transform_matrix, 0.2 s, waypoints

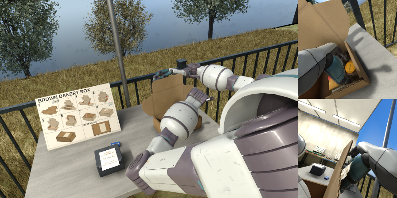R 848 12 225, -18 81 -56, 8 58 81, 119, tips 21 -14 152, 30 129 154, 6 130 154. L 728 -59 25, -1 1 -100, -100 -3 1, 63, tips 21 -19 153, 29 -107 154, 6 -97 154. Base. Camera -52 454 722, 82 -30 -49, -40 -91 -10
right matrix: -0.980 0.082 -0.183 0.848 -0.101 0.584 0.805 0.012 0.173 0.807 -0.564 0.225; gripper: 0.119; thumb: 0.021 -0.014 0.152; index: 0.030 0.129 0.154; middle: 0.006 0.130 0.154
left matrix: 0.031 -0.999 -0.007 0.728 -0.999 -0.031 0.011 -0.059 -0.011 0.007 -1.000 0.025; gripper: 0.063; thumb: 0.021 -0.019 0.153; index: 0.029 -0.107 0.154; middle: 0.006 -0.097 0.154
base: 0.000 0.000 0.000

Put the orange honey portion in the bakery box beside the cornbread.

right matrix: -0.980 0.082 -0.182 0.848 -0.101 0.584 0.805 0.012 0.173 0.808 -0.564 0.225; middle: 0.006 0.131 0.155
left matrix: 0.031 -0.999 -0.008 0.728 -0.999 -0.031 0.011 -0.059 -0.011 0.008 -1.000 0.053; gripper: 0.060; index: 0.029 -0.102 0.154; middle: 0.006 -0.096 0.154
